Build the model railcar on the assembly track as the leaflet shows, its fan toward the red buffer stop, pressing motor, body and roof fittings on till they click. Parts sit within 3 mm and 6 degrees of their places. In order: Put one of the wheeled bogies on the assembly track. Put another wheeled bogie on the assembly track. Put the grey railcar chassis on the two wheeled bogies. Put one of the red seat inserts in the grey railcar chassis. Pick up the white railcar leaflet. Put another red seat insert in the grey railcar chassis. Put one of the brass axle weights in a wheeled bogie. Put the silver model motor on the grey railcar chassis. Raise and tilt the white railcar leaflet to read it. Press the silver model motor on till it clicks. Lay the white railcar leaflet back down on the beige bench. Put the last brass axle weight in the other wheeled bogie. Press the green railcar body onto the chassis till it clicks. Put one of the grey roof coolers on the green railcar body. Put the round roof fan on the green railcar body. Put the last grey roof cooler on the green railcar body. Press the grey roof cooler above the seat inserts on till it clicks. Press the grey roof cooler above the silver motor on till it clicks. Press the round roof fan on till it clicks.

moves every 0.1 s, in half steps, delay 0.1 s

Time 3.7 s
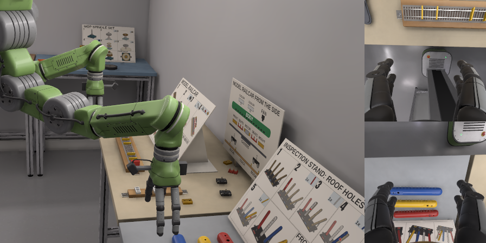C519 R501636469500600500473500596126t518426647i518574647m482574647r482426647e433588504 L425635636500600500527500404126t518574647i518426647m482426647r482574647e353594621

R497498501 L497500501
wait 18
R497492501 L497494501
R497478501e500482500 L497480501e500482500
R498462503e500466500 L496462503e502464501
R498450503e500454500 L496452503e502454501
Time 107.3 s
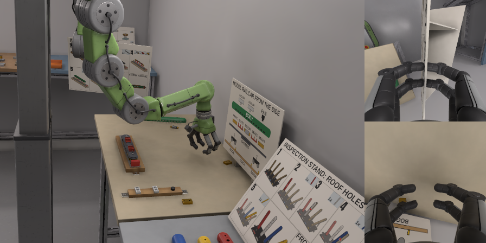C519 R543659624512599510441499581032t518476631i518524630m482524630r482476630e471602576 L412587761499594534496466594000t518505630i518491630m482491630r482506629e415575679

R589514483497538501500
R569514486498528499500
R542516489500518500500
R519514494501510498500
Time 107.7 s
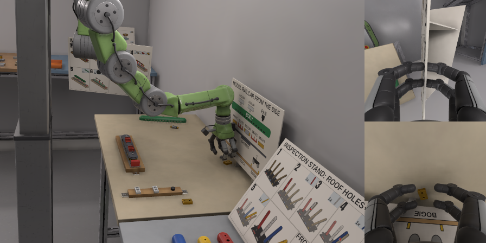C519 R558662622512599506460500592032t518476631i518524630m482524630r482476630e483596580 L412587761499594534496466594000t518505630i518491630m482491630r482506629e415575679

R506508497
hold
R498498499
hold
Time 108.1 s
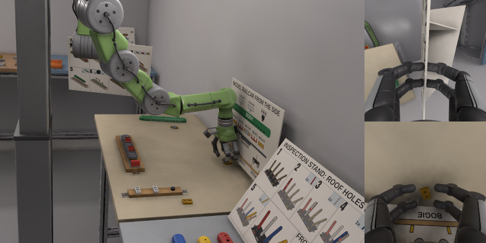C519 R559664621513599506461500592032t518476631i518524630m482524630r482476630e484596580 L411587761499594534496466594000t518505630i518491630m482491630r482506629e415575679

hold
hold
R496508498
R496516498
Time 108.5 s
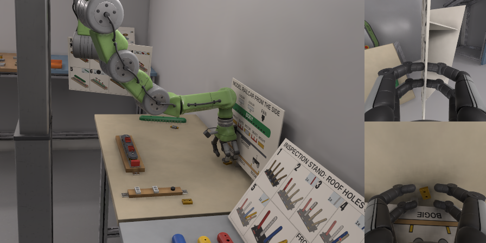C519 R559664622513599506461500592032t518476631i518524630m482524630r482476630e484596580 L412587761499594534496466594000t518505630i518491630m482491630r482506629e415575679

R496522498
R498522499500500500500
R496518498
R499512497
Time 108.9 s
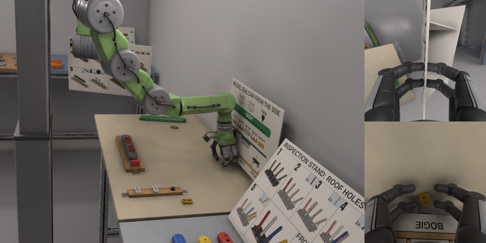C519 R559669622513599505461500592032t518476631i518524630m482524630r482476630e484596581 L411587761499594534496466594000t518505630i518491630m482491630r482506629e415575679

R497508496
hold
R497502496
hold
Rt500502500i500498501m500498500r500503500
Rt500508500i500492500m500492500r500508500
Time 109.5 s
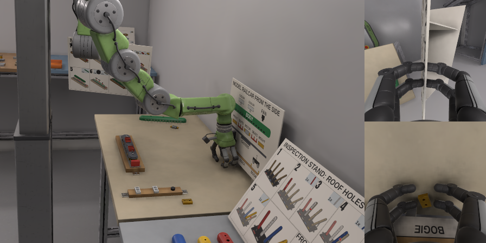C519 R559670622513599505461500592032t518476630i518524630m482524630r482476630e485596581 L411587761499594534496466594000t518505630i518491630m482491630r482506629e415575679

Rt500511500i500489500m500488500r500512500
Rt500510500i500489500m500489500r500511500
Rt500506501i500496501m500501500r500500499
Rt500499500i500496500m500501499r500499499
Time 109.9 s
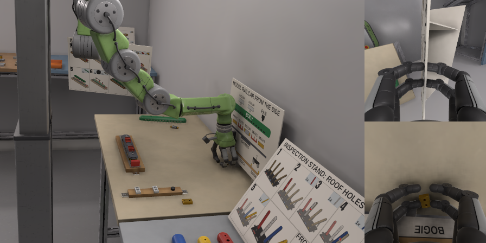C519 R559670622513599505461500592009t518488630i518513630m482517632r482484632e484596581 L411587761499594534496466594000t518505630i518491630m482491630r482506629e415575679

Rt500501500i500498500 Lt500485490i500528469m500527471
Rt500498500i500498499m500496499r500504499
R497500496t500501499i500496498m500493497r500507497
R495494497t500500499
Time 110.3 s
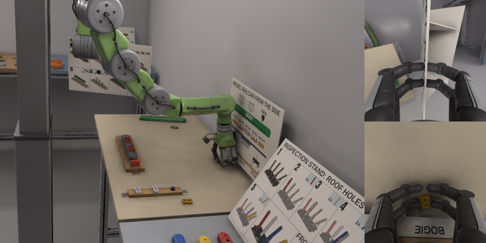C519 R559670622513599505461500592006t518488630i518510629m482517631r482484630e484596581 L412587761499594534496466594000t518506630i518492630m482491630r482506629e415575679

R491488500t500501499m500493497r500507497
R480486503t500501499i500498499m500493497r500507497
R472488505t500502499i500497499m500492497r500508497
R462494507m500491496r500509496
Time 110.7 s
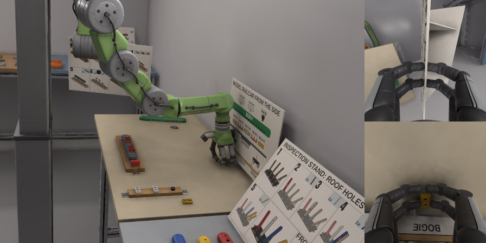C519 R555668623513599505461500592001t518490628i518506628m482516630r482485630e481598580 L412587761499594534496466594000t518506630i518492630m482491630r482506629e415575679

R459498507t500502499i500497498m500490495
R457498508t500502499i500497498r500510495
R458500506t500502499i500497498m500489494r500511494
R462502507t500502499i500497498m500488494r500512494
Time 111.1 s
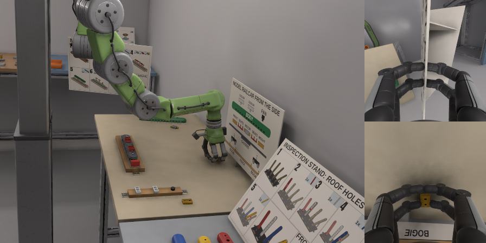C519 R547668625513599505461500592000t518491628i518504627m482516631r482485631e475601578 L411587761499594534496466594000t518506630i518492630m482491630r482506629e415575679

R468504505t500498501i500502501m500494497r500506497
R481506501t500497502i500505503m500496499r500504499
Rt500497502
Rt500501499i500498499m500492496r500508496
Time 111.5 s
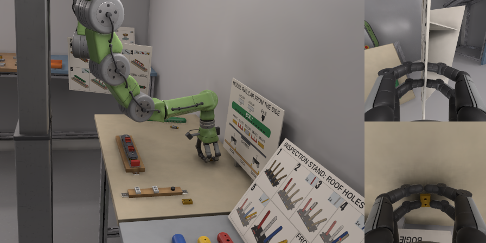C519 R543669626513599505461500592003t518489629i518508629m482516631r482485631e472603578 L411587761499594534496466594000t518506630i518492630m482491630r482506629e415575679

Rt500505497i500492495m500487493r500513493
Rm500487492r500513492
R496500498
R495504497t500499501i500502501m500493496r500507496
